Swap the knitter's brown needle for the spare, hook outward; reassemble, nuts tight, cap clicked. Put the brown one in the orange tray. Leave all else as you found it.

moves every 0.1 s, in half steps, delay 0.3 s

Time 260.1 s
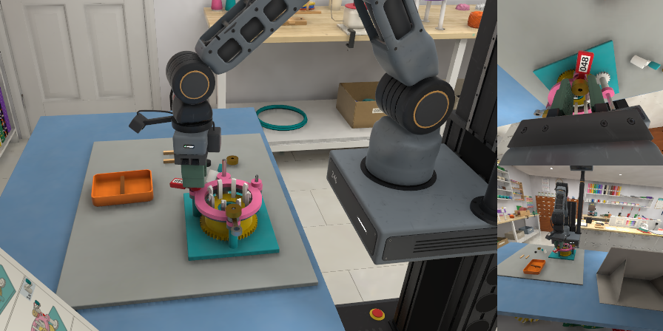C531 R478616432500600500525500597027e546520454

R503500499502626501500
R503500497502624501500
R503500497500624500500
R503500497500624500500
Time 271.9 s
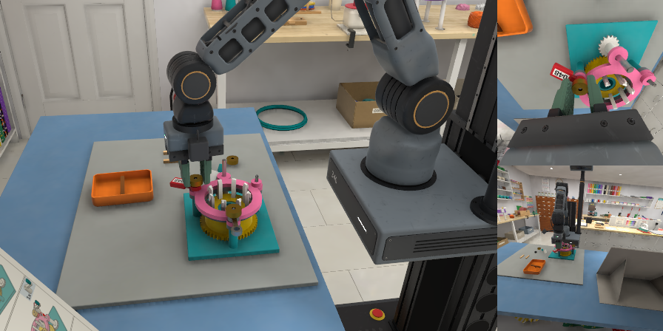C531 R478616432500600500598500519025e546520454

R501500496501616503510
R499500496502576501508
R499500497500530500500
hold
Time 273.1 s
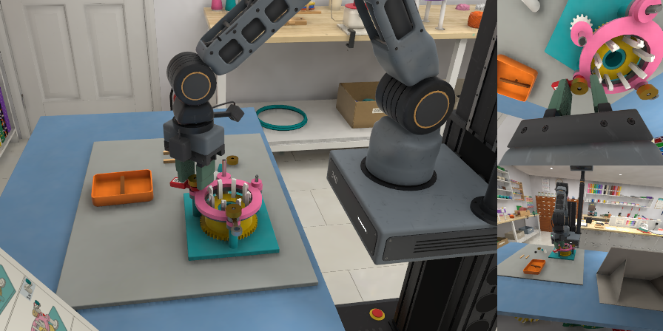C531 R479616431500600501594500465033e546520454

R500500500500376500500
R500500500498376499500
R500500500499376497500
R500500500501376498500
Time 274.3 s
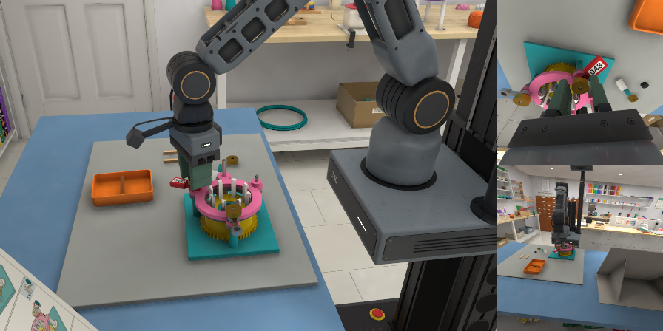C531 R479616431500600501430500572033e546520454

R500500500500376500500
R500500500498376499500
R500500500498376499500
R500500500498376499500
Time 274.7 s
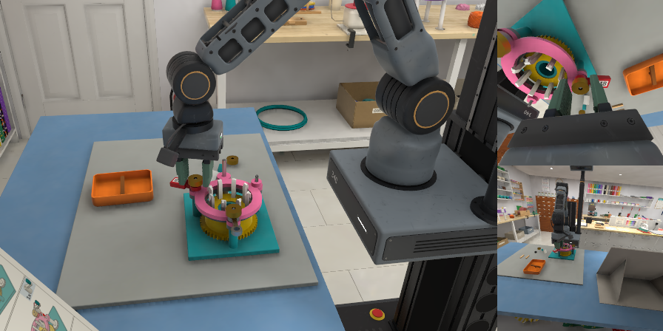C531 R479616431500600501400500490033e546520454

R500498500500384500467
R500498500500424500500
R500500500
R500500500500496500500
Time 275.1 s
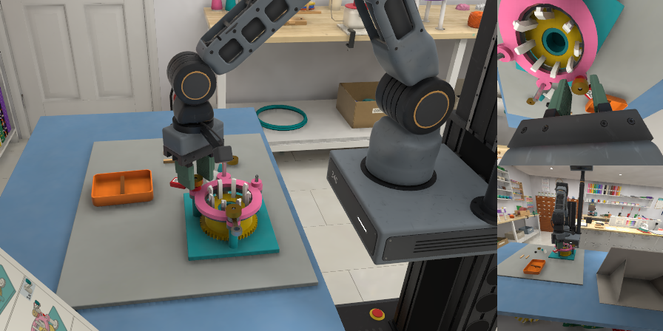C531 R479616431500600500445500417033e546520454

hold
hold
hold
hold
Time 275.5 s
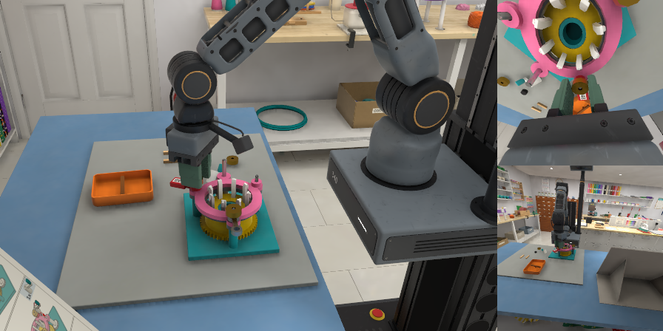C531 R479616432500600500466500406026e546520454

R500500500500550500500
R500500500500600500500
R500500500502624501500
R500500500502624501500
R500500500500624500500
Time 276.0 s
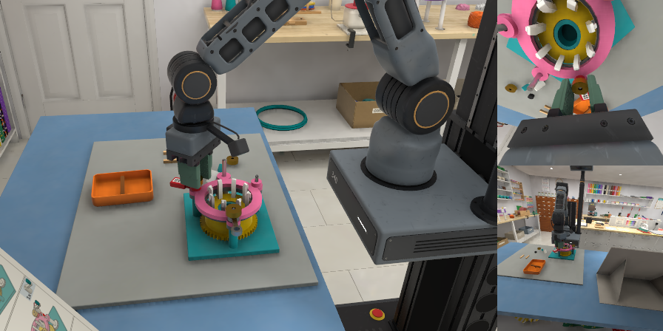C531 R479616431500600500436500423026e546520454

R500500500499624502500
R502500501502626501500
R502500501502624501500
R502500501502624501500
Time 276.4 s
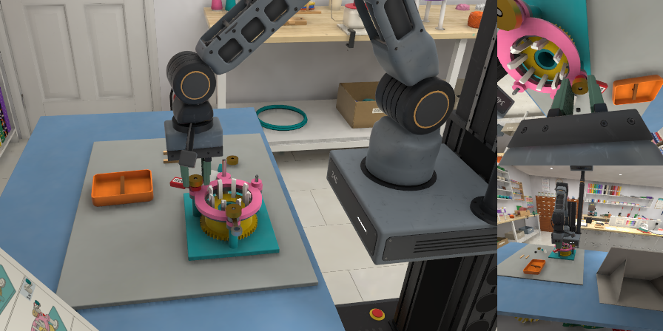C531 R478616431500600500400500491026e546520454

R502500501499624502500
R503500499500626500500
R503500499502626501500
R503500499502624501500
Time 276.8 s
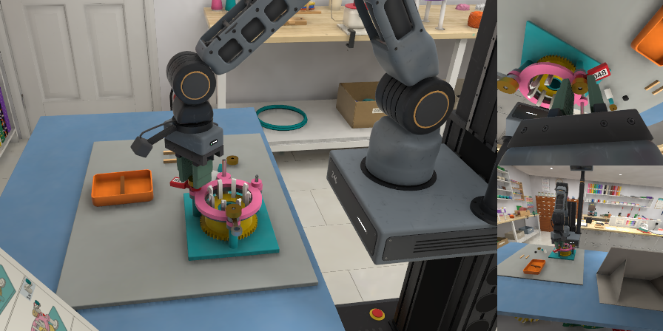C531 R478616432500600500431500572025e546520454

R503500499502624501500
R503500499500626500500
R503500499500624500500
R503500499502624501500
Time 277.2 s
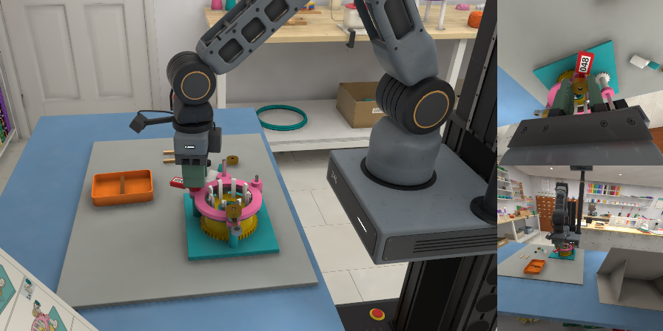C531 R478616432500600500524500597025e546520454

R503500499502624501500
R503500499502624501500
R503500499499624502500
R501500498501626503500
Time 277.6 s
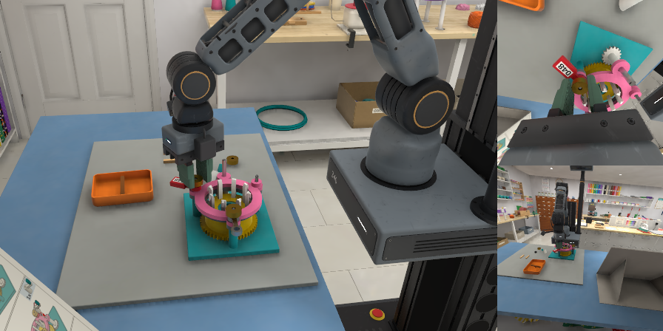C531 R478616432500600501591500541025e545520454

R501500498501626503500
R501500498501624503500
R501500498501616503510
R501500498501574503508
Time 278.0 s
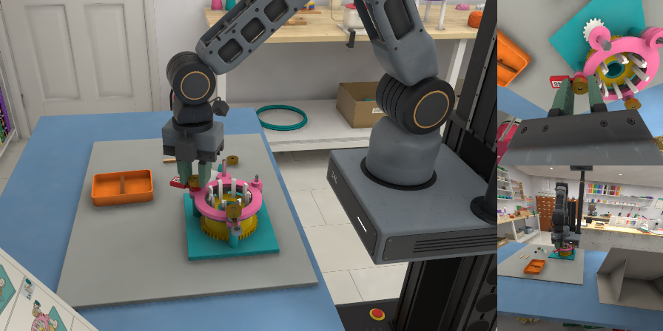C531 R478616432500600500589500454025e545520454

R501500498500530500500
hold
hold
hold
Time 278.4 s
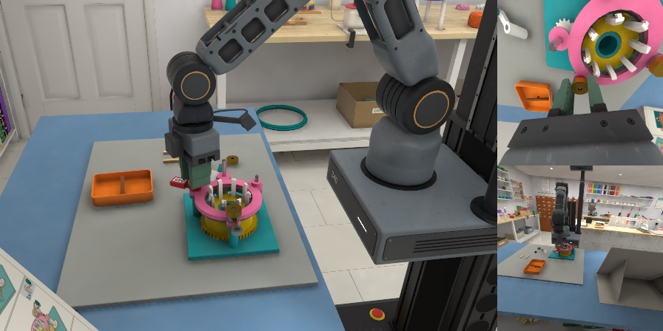C531 R478616432500600500551500414029e545520454

R500500500500490500500
R500500500500450500500
R500500500500406500500
R500500500500380500500
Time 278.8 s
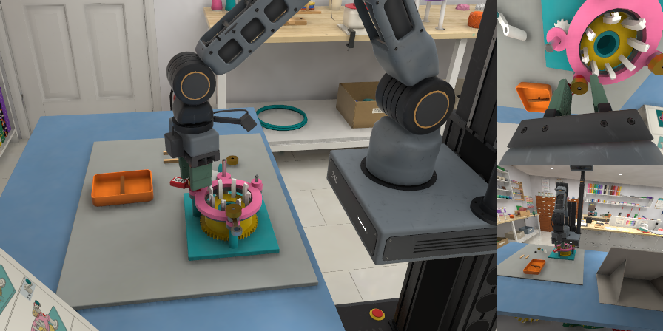C531 R479616431500600500553500415033e545520454

R500500500498376499500
R500498500498374499500
R499498502498376499500
R500500500500376500500
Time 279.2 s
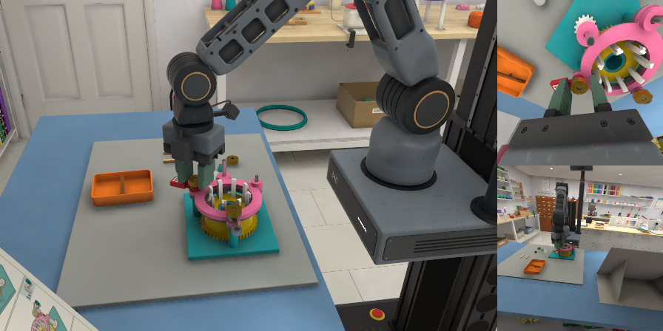C531 R479616431500600500594500465033e546520454

R500500500501376498500
R500500500501376498500
R500500500499376497500
R500500500498374499500
